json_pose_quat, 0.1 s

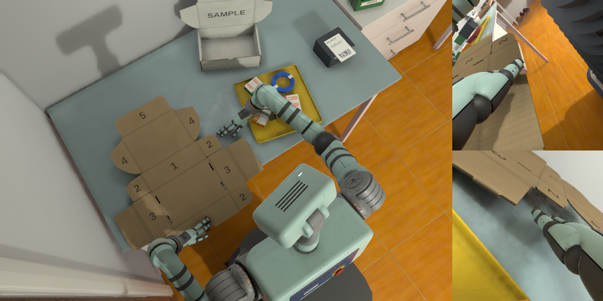R 573 -132 767, 2 14 -99, 10 99 14, 24, tips 47 87 63, 23 120 81, 4 127 88. L 301 252 749, 1 -4 -100, -21 98 -4, 25, tips 46 -87 63, 22 -118 85, 4 -130 83. Base. Camera 46 227 2256, 30 -17 -94, -55 -84 -2
{"right": {"position": [0.573, -0.132, 0.767], "rotation": [0.005, 0.053, 0.996, 0.068], "gripper": 0.024, "thumb": [0.047, 0.087, 0.063], "index": [0.023, 0.120, 0.081], "middle": [0.004, 0.127, 0.088]}, "left": {"position": [0.301, 0.252, 0.749], "rotation": [0.001, -0.104, 0.994, -0.022], "gripper": 0.025, "thumb": [0.046, -0.087, 0.063], "index": [0.022, -0.118, 0.085], "middle": [0.004, -0.130, 0.083]}, "base": [0.000, 0.000, 0.000]}

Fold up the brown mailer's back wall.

{"right": {"position": [0.575, -0.116, 0.764], "rotation": [0.004, 0.051, 0.995, 0.083], "index": [0.023, 0.121, 0.080], "middle": [0.004, 0.130, 0.084]}, "left": {"position": [0.302, 0.252, 0.741], "rotation": [0.001, -0.105, 0.994, -0.019], "gripper": 0.024, "index": [0.022, -0.120, 0.081], "middle": [0.004, -0.129, 0.085]}}
